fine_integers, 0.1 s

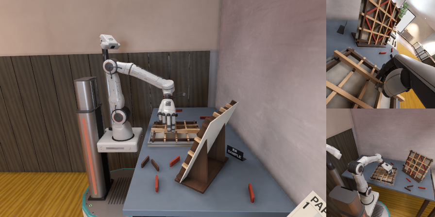R 427 -170 75, -2 -3 -100, -1 -100 3, 4, tips 22 55 176, 34 81 178, 9 80 178, -14 60 79, -31 59 72. Base. Camera 428 -1278 554, -4 96 -29, 100 3 -3
42748,-16979,7500,31082,-140,-345,437,2186,5483,17614,3355,8080,17771,912,8021,17753,-1397,6002,7946,-3118,5914,7250,0,0,0

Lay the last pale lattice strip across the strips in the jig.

42743,-16977,7197,31052,133,-472,0,2388,8034,16629,3137,6825,17325,809,6734,17168,-1414,6035,7908,-3023,5912,7302,0,5,-1
